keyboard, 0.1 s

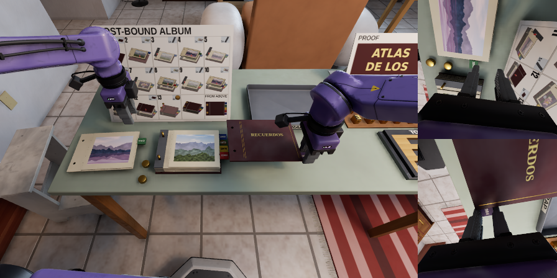R 266 467 295, 11 99 0, -1 0 100, 23. L -236 444 420, 0 100 0, -1 0 100, 33. Base. Head 4 53. Camera 545, 0 80 60, 100 0 0

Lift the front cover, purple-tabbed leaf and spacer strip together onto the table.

R> d5 f9 x10
